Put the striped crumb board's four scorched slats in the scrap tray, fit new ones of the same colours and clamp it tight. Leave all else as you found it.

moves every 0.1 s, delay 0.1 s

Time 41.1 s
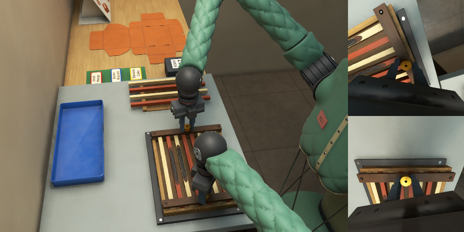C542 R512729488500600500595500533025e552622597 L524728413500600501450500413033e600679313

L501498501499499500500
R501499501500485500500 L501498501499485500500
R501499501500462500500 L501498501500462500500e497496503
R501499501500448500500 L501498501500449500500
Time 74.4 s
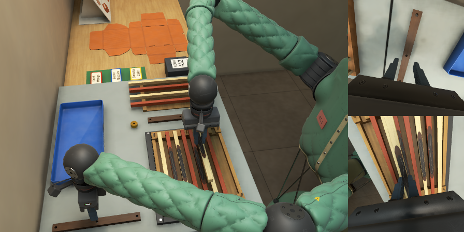C542 R518716459501600500401501484013e533640583 L443725397500600500483500598040e562668351

R441499511e491517499
R440498511e490517496
R441499511e489518493
R440499512e488518490
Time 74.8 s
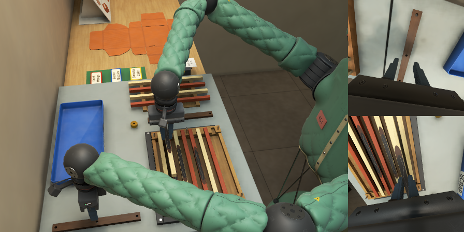C542 R491716464501600500401501484013e530646584 L443725397500600500483500598040e563668351

R439499512500499501500e488517486
R440499511e488516482
R441498510e487517478
R441498510e486518475
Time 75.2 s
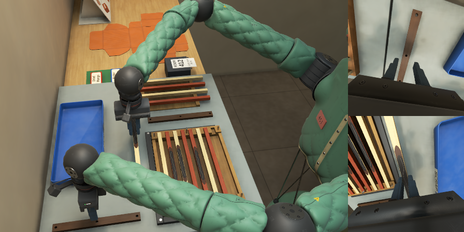C542 R463716469501600500401501484013e527651581 L443725397500600500483500598040e563668351

R440498511e485519471
R439499511e484520464
R439499510e485522460
R440499510e485524454
